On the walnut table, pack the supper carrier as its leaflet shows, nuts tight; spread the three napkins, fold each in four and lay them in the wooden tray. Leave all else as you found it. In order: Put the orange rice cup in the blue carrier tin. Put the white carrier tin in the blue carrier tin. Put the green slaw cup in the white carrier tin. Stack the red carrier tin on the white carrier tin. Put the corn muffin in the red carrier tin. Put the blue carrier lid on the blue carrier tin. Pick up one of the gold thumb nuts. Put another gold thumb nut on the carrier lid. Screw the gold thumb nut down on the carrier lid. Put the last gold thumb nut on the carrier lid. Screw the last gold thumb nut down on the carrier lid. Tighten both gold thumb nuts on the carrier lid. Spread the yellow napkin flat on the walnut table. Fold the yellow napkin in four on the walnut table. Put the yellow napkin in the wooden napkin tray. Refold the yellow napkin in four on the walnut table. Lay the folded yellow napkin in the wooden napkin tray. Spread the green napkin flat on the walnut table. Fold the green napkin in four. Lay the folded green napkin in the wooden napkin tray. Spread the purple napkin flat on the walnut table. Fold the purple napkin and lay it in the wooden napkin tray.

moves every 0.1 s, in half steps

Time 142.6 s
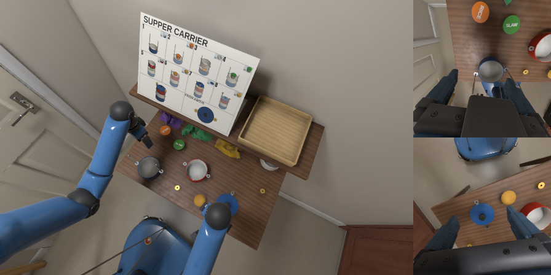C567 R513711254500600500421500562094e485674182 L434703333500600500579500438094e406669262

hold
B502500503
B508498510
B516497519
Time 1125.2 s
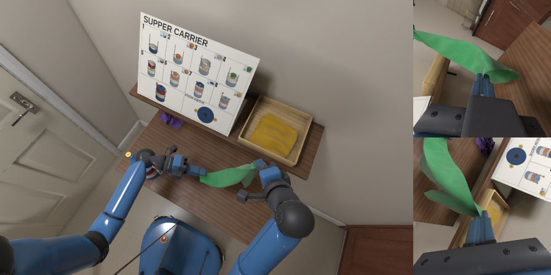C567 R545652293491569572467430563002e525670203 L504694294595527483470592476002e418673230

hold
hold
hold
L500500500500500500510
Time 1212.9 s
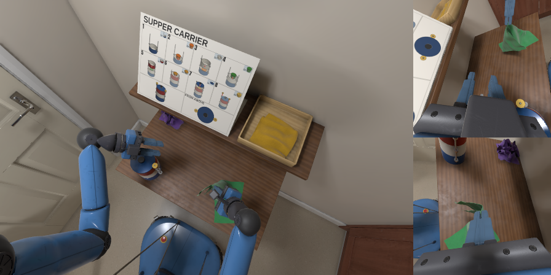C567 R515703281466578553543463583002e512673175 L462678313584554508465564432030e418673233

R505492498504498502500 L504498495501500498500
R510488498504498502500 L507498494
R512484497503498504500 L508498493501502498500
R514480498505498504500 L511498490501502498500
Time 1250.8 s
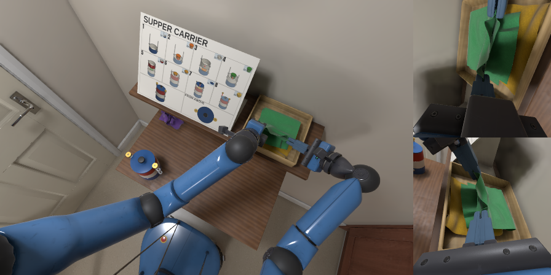C567 R577662317447552567538444573002e554653222 L552662330544565562470575442002e463657257

R497506492494500499500 L494506493497500501500
R497506492494502499500 L494506493
R499504493496502500500 L495506496499500502500
R498504495 L495504496
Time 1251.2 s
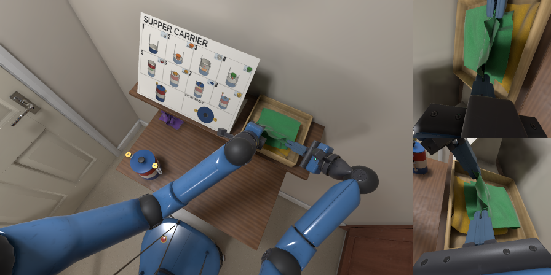C567 R577664315447554566539446575002e554654222 L551663328544566561469575441002e462658256

R499502497497500501500
L498500499
R501500498
hold
hold
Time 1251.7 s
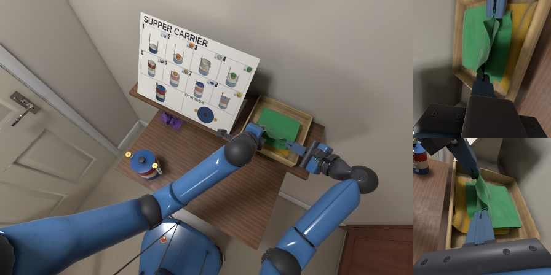C567 R576664315447554565539447576002e554654222 L551664328544566561469574441002e462658256

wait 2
R501498498500500500510 L498498499500500500510
R501498498500500500505 L498498499500500500505
R501500498501500498507 L499500502500498500507
L499500502
hold
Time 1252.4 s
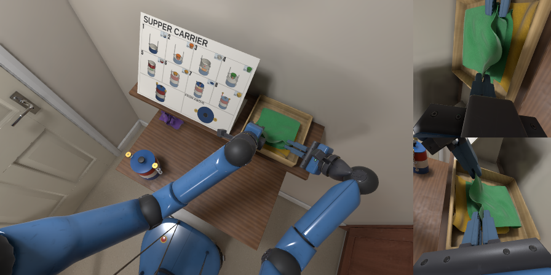C567 R577664315447554565539447575004e554654221 L551664328543566561470574441007e462658256

hold
hold
hold
R500498500500500500504 L500498500500500500504
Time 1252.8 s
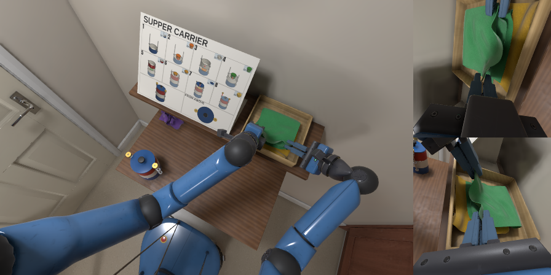C567 R577664315447554565538447575008e554654221 L551664328543566561470574441008e462658256

hold
L499498497
R502498496 L497496496
R503494493 L494494493
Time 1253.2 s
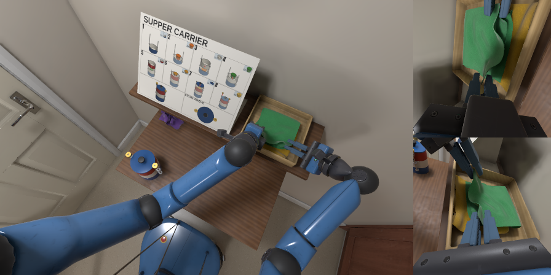C567 R577664315447554565538447575012e554654221 L551663327543566561470574441012e462658256

R507492490 L493490490
R508490488 L492488489
R508488488 L492488489
R508488488 L493488488
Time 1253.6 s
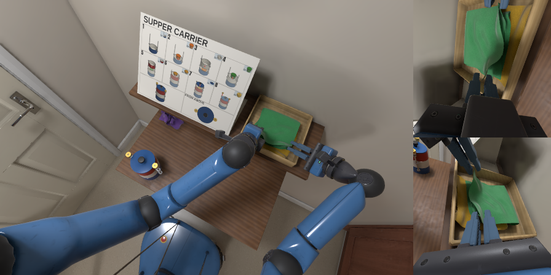C567 R578663312447554565539447575012e555654221 L549661326544566561470574441012e461659255

R510488489 L493488488
R510488489500500500503 L492486489500500500503
R508486488 L492484489
R508482488498500499505 L493478490500500500505
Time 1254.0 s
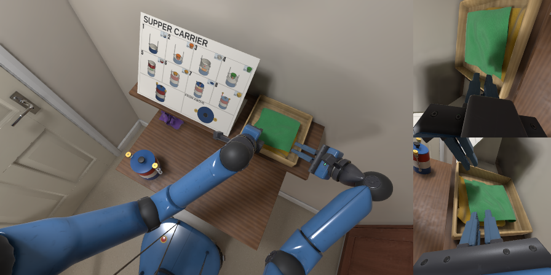C567 R581660310447554565539447575015e556653220 L547658323544566561470575441012e461659254

R507476490 L495474491
R505470494 L494468493
R505470494 L494468493
R505472494502500501503 L495472496500500500503
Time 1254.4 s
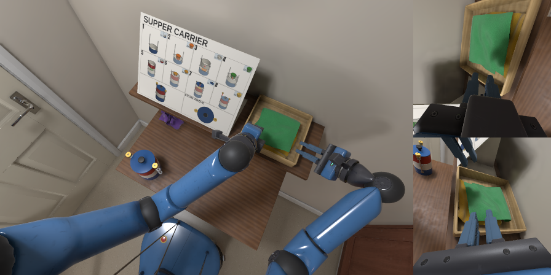C567 R582655308448555565538447576017e558652220 L546652321543566561470574441017e463658254

R503478495 L497480496
R502486496 L499486497
L498492499
hold
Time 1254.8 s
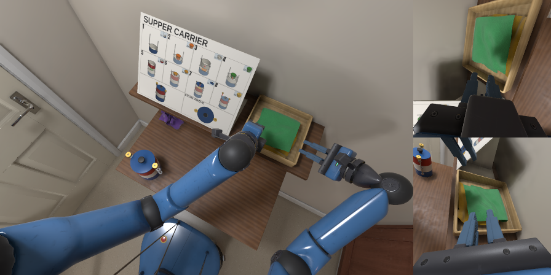C567 R583651307447554565539447575020e559651221 L546648321543566561470574441020e464657255

hold
hold
hold
R499500502496502498500 L495500496
R499500506495504497508 L486500491
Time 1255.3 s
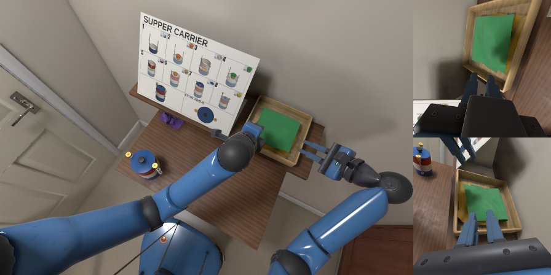C567 R583651308448556565539448576020e559651221 L545649320543566561470574441020e463657255

R498502510493504492500 L473500487
R498504514488506488515 L461500484502498501504
R496504518484508486500 L450500479
R497504521483510485521 L445500476502498501506
